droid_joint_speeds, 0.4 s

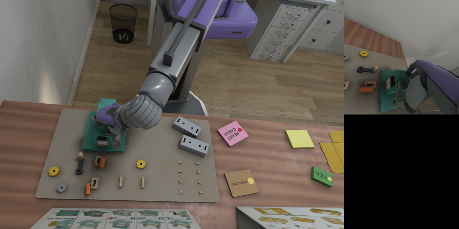R joints 35 83 166 -36 -92 104, 503 -452 112, 0 1 -100, -74 -67 0, 9, tips 17 26 105, 17 69 106, 7 32 70, -8 29 65, -17 31 57. Torso joints 697. Base. Camera 885 -457 766, -52 28 -81, 23 96 18

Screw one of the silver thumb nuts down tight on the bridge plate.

[0.20, -0.05, -0.204, 0.34, 1.39, -2.04, 0.86, 0.000, 0.004, -0.003, 0.000, 0.000, 0.000, 0.000, 0.007, 0.022, -0.002, 0.004, 0.024, -0.002, 0.001, 0.019, 0.000, 0.000, 0.000, 0.000]
